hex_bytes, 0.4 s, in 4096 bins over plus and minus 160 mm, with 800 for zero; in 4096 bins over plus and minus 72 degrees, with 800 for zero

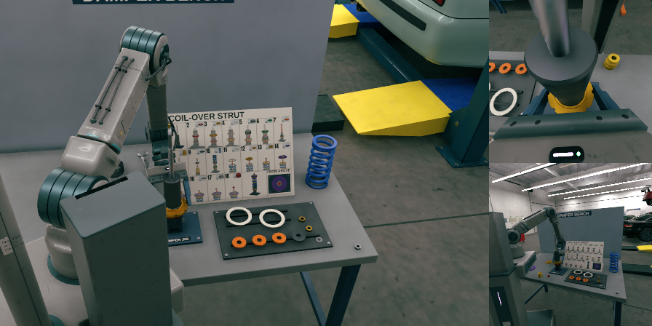R -154 947 993, 24 71 -66, -94 0 -34, 85. Base. Camera 1053, 4 62 79, 100 -6 0

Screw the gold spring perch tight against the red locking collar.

7FB7FA7FD59E7FFA684EA800800800
